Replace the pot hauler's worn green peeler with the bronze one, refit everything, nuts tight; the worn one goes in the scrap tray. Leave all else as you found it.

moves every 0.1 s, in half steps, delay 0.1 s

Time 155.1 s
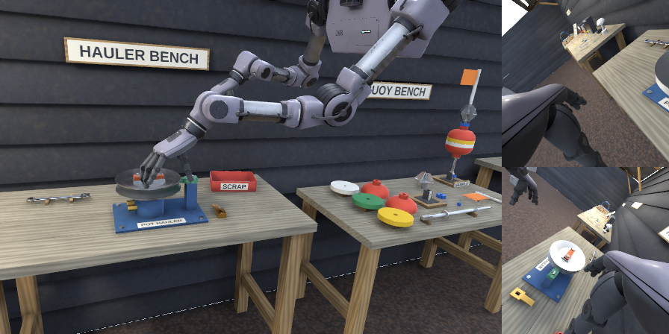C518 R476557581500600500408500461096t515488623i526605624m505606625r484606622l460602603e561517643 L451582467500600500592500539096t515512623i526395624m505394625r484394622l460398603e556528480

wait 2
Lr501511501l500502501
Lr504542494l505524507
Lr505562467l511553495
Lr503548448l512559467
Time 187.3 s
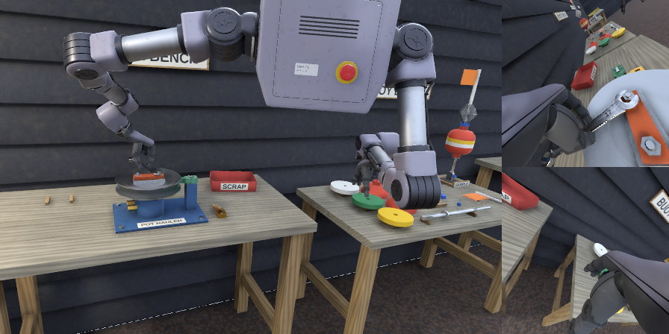C518 R611610551500600500500500600096t515488623i526605624m505606625r484606622l460602603e604570447 L409604557503600503429504430012t515469624i521442625m505442625r488457555l472460551e399510475

L478488514499506503500
L481480515499512503500
L490478514501524502500t503479493
L500486512500532500500
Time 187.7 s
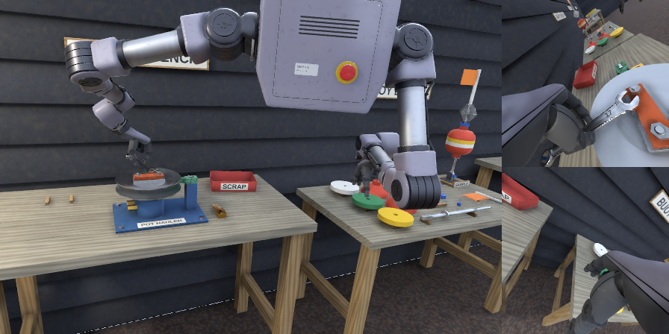C518 R611610551500600500500500600096t515488623i526605624m505606625r484606622l460602603e604570447 L405602560501600503426503433012t514470624i521442625m505442625r488457555l472460551e400514476

L509492511500538500500
L511496510500538500500
L511494510500540500500
L510496508498538501500
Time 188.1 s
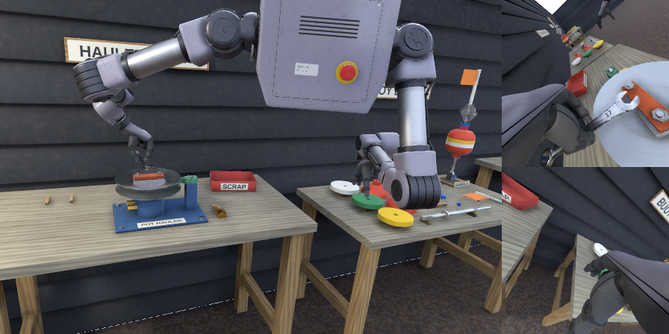C518 R611610551500600500500500600096t515488623i526605624m505606625r484606622l460602603e604570447 L406600562502600503411503454012t514469624i521442625m505442625r488457555l472460551e404525479

L511496510498540501500
L511496510500540500500
L513496508500540500500
L512498507498538501500
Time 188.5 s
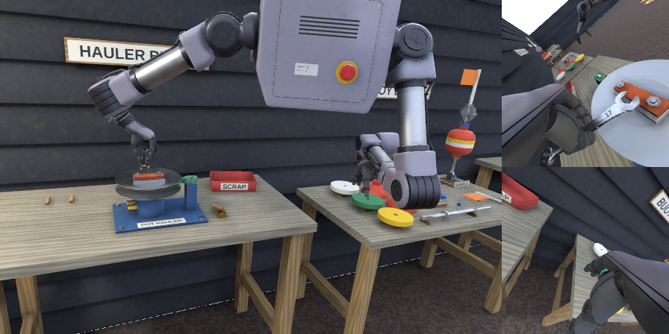C518 R611610551500600500500500600096t515488623i526605624m505606625r484606622l460602603e604570447 L408599564502600502402503480012t514469624i521442625m505442625r488457555l472460551e410535488

L512500504498538501500
L514504503500536500500
L512514497500528500500
L511522491498518501500
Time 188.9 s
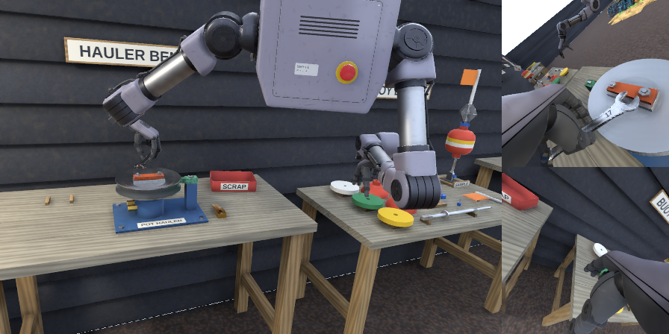C518 R611610551500600500500500600096t515488623i526605624m505606625r484606622l460602603e604570447 L411599565503600502400503507012t514469624i521442625m505442625r488457555l472460551e416542496

L506518491498508501500
L501508494
hold
hold
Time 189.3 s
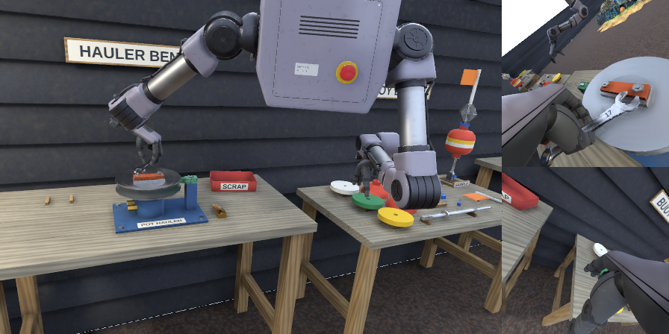C518 R611610551500600500500500600096t515488623i526605624m505606625r484606622l460602603e604570447 L412603563503600501401502515012t514469624i521442625m505442625r488457555l472460551e418544497

hold
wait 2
L502500499
L503504498498498501500
L502506496
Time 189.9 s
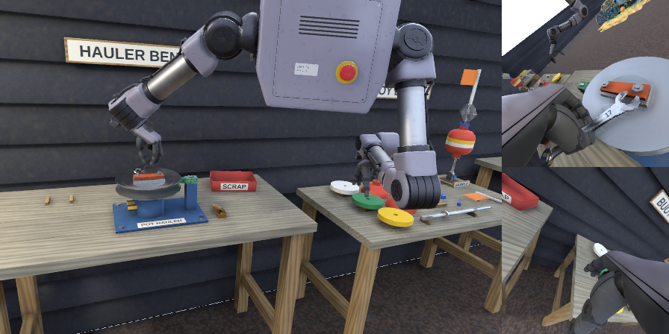C518 R611610551500600500500500600096t515488623i526605624m505606625r484606622l460602603e604570447 L412603563502600501401502515012t514469624i521442625m505442625r488457555l472460551e418544497

L502506496498496501500
L501502494
L502500492498498501500
L502500492
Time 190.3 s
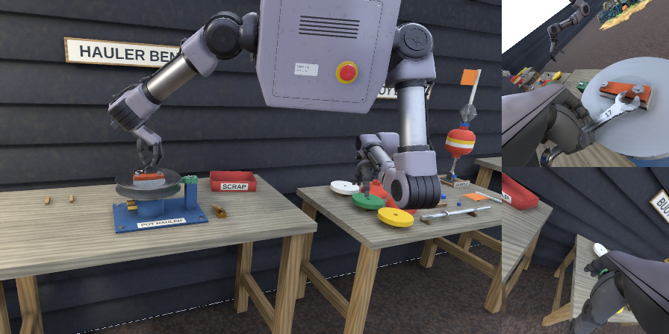C518 R611610551500600500500500600096t515488623i526605624m505606625r484606622l460602603e604570447 L413604562502600499401502513012t514469624i521442625m505442625r488457555l472460551e418545496

L500500493t504479493i499513495m500507497
L497498495
L493498497
L491500497
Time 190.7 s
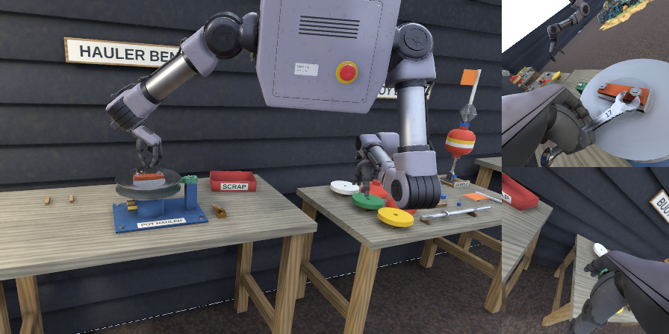C518 R611610551500600500500500600096t515488623i526605624m505606625r484606622l460602603e604570447 L413604560501600499401502513012t515470624i521442625m505442625r488457555l472460551e417544494

L491500497500498500500
L489498498500494500500
L488498496500488500500
L488500496500486500500
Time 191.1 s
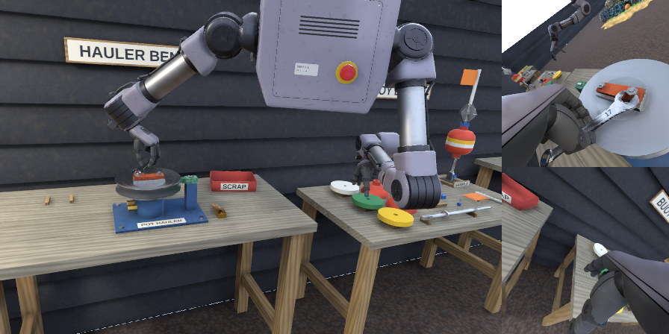C518 R611610551500600500500500600096t515488623i526605624m505606625r484606622l460602603e604570447 L411604560501600499401502510012t515470624i521442625m505442625r488457555l472460551e416543494

L488500493500484500500
L488500493500484500500
L488500493500484500500
L490500492500482500500
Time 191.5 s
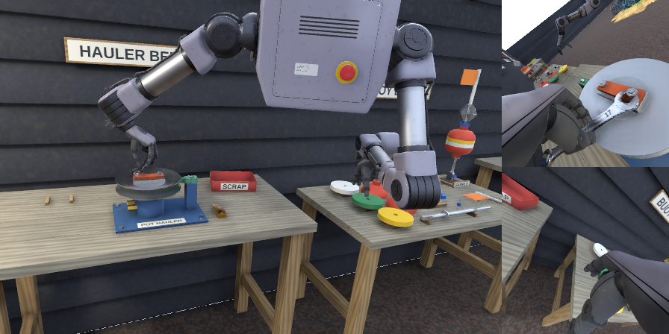C518 R611610551500600500500500600096t515488623i526605624m505606625r484606622l460602603e604570447 L408604559501600499400501499012t515470624i521442625m505442625r488457555l472460551e414540491

L493500490500484500500
L495500489500488500500
L501500490
L502500492
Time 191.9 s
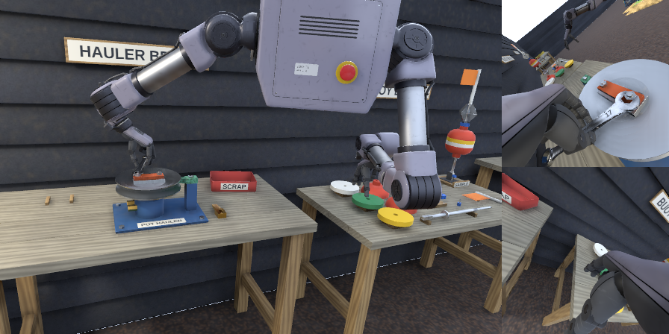C518 R611610551500600500500500600096t515488623i526605624m505606625r484606622l460602603e604570447 L407604557501600500401501489012t515470624i521442625m505442625r488457555l472460551e411537487

L506498494
L503498493
L501498494
hold
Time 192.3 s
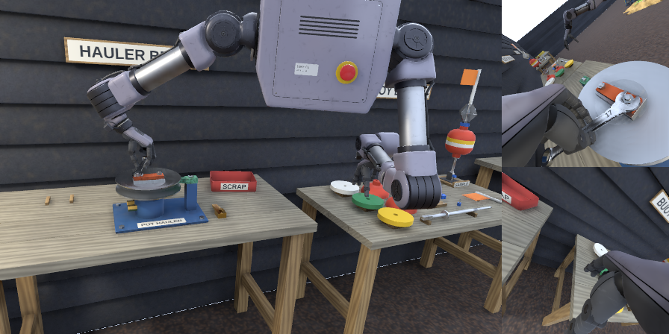C518 R611610551500600500500500600096t515488623i526605624m505606625r484606622l460602603e604570447 L408604556501600500401501489012t515470624i521442625m505442625r488457555l472460551e410535484

hold
hold
L493500500501498490500
L484502498502496482500
L479500497502492484500
